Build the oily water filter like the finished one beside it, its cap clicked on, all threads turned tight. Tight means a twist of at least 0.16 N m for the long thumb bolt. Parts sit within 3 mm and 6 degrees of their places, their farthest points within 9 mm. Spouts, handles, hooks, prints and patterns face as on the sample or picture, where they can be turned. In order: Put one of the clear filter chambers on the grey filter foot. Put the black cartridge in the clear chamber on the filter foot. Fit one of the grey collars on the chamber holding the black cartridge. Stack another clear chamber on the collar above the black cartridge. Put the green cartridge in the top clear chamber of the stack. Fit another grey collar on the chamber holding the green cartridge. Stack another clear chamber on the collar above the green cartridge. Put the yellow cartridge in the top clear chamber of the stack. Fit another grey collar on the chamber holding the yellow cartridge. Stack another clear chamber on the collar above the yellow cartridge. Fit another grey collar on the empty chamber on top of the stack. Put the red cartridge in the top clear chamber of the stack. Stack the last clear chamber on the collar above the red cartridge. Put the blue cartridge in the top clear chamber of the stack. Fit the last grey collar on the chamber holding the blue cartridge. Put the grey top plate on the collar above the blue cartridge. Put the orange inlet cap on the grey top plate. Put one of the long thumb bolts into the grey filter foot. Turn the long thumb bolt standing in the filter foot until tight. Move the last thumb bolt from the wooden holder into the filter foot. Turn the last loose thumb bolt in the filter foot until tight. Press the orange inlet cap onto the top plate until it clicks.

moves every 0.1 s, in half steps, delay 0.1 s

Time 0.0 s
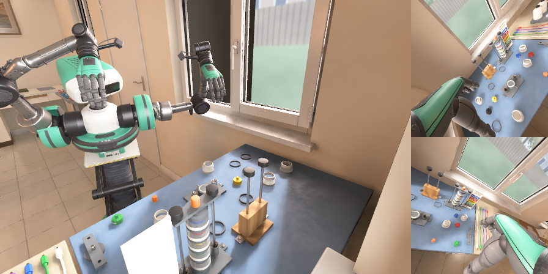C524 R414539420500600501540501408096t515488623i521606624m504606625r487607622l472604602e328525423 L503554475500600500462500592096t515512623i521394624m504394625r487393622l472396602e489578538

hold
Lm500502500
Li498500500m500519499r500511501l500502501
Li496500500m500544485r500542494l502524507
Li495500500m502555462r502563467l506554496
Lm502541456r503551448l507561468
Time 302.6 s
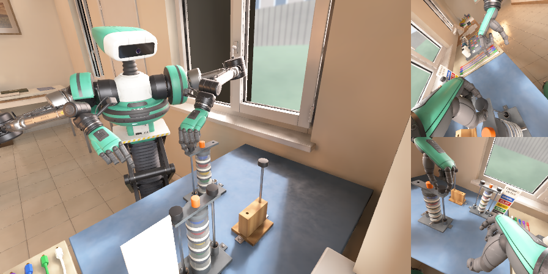C524 R429589404525594522568499427049t515503624i515590625m506544575r490540566l478539559e317561420 L485583415500600500568500573014t516473624i516433626m507456563r490459557l478459551e535529509

L500498500500606500500e478486425
L500498500500614500500e464468409
L501498499500620500500
L500500500500616500500
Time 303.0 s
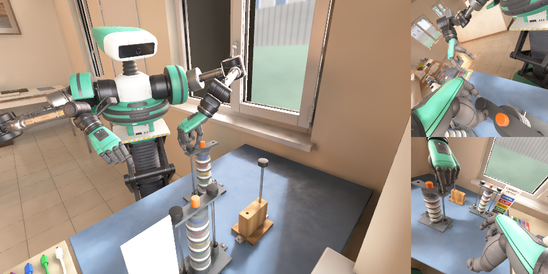C524 R429589404525594522568499427049t515503624i515590625m506544575r490540566l478539559e317561420 L485583415500600499600500506014t517473624i515432625m507455563r490458556l478458551e531527495

L500500500501600499500
L500498500501574499500t499487496i502515496r500499500
L500498500501540499500t500497499i501504499r500499500
Lt500501500i500499500r500501500
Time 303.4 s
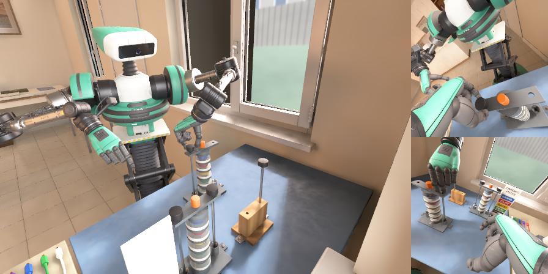C524 R429589404525594522568499427049t515503624i515590625m506544575r490540566l478539559e317561420 L485583415499600499584500446015t517473624i515432626m507455563r490458556l478458551e523528479

Lt499501500i500499500r500501500
L500500500501492499500t499502500i500499500
L500500500501466499500t499502500i500498500
L500500503501436499500t499506500i500495500m500501503r500501502l500501501
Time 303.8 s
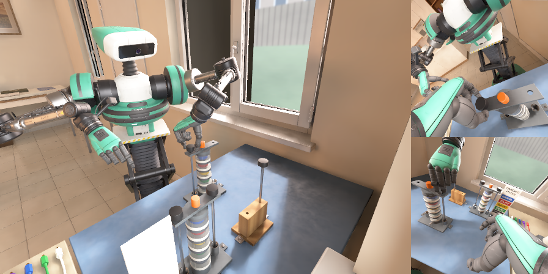C524 R429589404525594523568500427049t515503624i515590625m506544575r490540566l478539559e317561420 L485583415500600499586500448018t517475624i515429626m507455563r490458556l478458551e522528478

L501498504501408499500m500501506r500501504l501502505
L503498503500390500500t499504500i500498500l500501504
L501496501500382500500m500500506r500500506l501502504
L500496503500384500500m500500506l501501504
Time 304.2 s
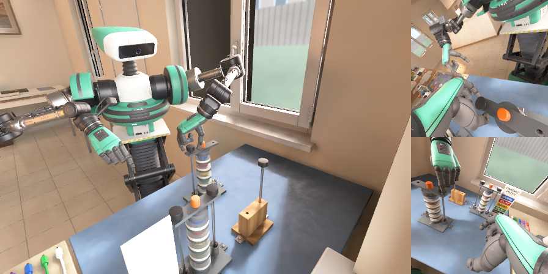C524 R429589404525594523568500427049t515503624i515590625m506544575r490540566l478539559e317561420 L485583415501600500599499513025t516480624i515425626m507456568r490459560l478460555e529526491

L499498501499390501500t499500500r500500504l501501504
L499498501499398501500
L499498501499408501500r500500502
L499498501500416500500m500500501l500500501
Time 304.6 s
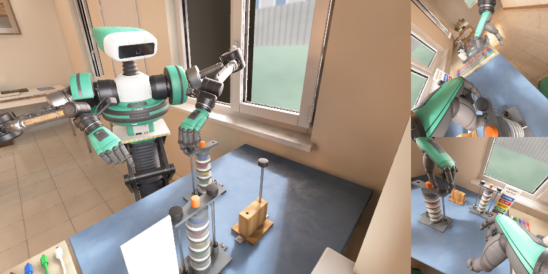C524 R429589404525594523568500427049t515503624i515590625m506544575r490540566l478539559e317561420 L485583415500600500562500578025t515481624i515425626m507456573r490459565l479461559e532520508

L497500503500420500500
L499500501501422501500
L499500501503424500500e450432483
L499500501503422500500e476474473
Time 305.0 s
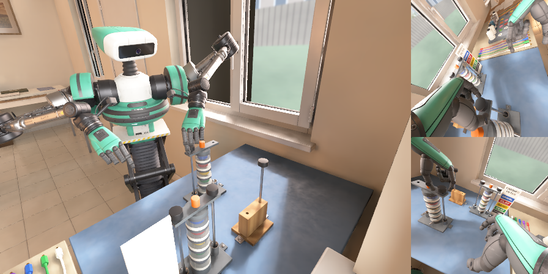C524 R429589404525594523568500427049t515503624i515590625m506544575r490540566l478539559e317561420 L485583415500600500517500599025t515480624i515425626m507456574r490459566l479461559e524504510

L499500499501410499500e501510456
L500500497501394499500e507530430
L500500497500384500500e502544407
L499500496500380500500e496556394
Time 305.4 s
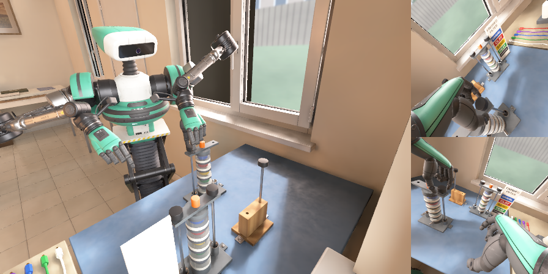C524 R429589404525594522568500427049t515503624i515590625m506544575r490540566l478539559e317561420 L485583415500600500446500584025t515480624i515425626m507456574r490459566l479461559e521504501

L499500499501394499500e481546401
L499502501503412500500e471526423
L499502501503444500500e478516452
L499500501501476499500
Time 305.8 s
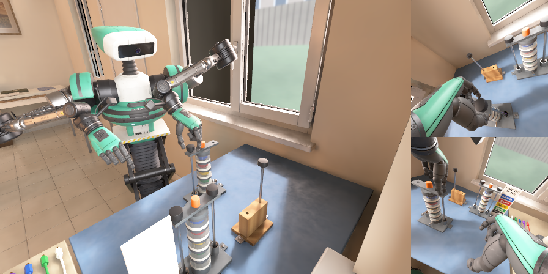C524 R429589403525594523568500427049t515503624i515590625m506544575r490540566l478539559e317561420 L485583415500600499404500530025t515480624i515425626m507456574r490459566l479461559e518512483

hold
L501500501500500500500
Lt500499500i500503500
Lt500493500i500508500
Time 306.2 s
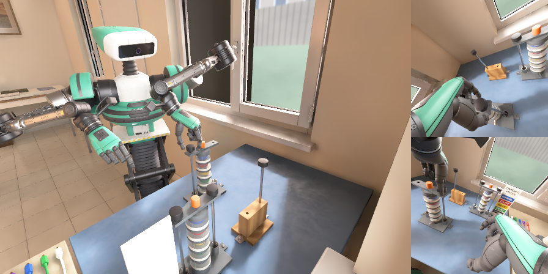C524 R429589404525594522568499427049t515503624i515590625m506544575r490540566l478539559e317561420 L485583415500600500403500525025t515480624i515425626m507456574r490459566l479461559e517513480

Lt500488500i500512500
L500498503500502500500i500507499
L500498503500504500500t500500499
L500500500500522500500t501492497i502512496m500500498r500500499l500500499
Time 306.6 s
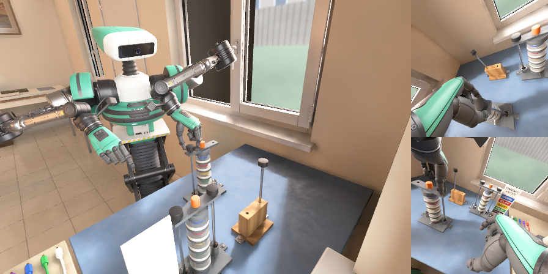C524 R429589404525594523568500427049t515503624i515590625m506544575r490540566l478539559e317561420 L485583415500600500403500526016t515474625i515431626m507456574r490459566l479461559e517513480

L500500500500550500500t501484495i503520494m500500497r500500497l501500497
L500498503499580501500t501479494i504523493m500500497
L500496503499604501500m500500497r500500497l501499497e561532588
L497496503499618501500m500500497r500500497l501499497
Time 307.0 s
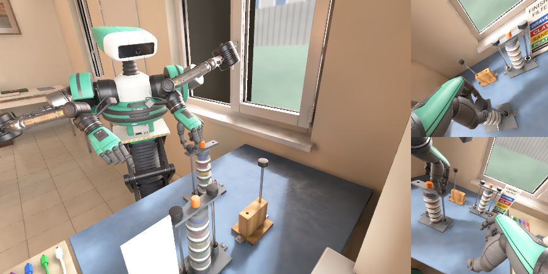C524 R429589403525594523568500427049t515503624i515590625m506544575r490540566l478539559e317561420 L485583415500600500422500562014t516474624i515433625m507456571r490460563l479461557e522514488

L499496501499620501500m500500497
L500496503496614501500m500500497r500500497l500500498e532534587
L500496503496602501500e517518563
L499494501497594503500i503523492m500500497r500499497l500500498
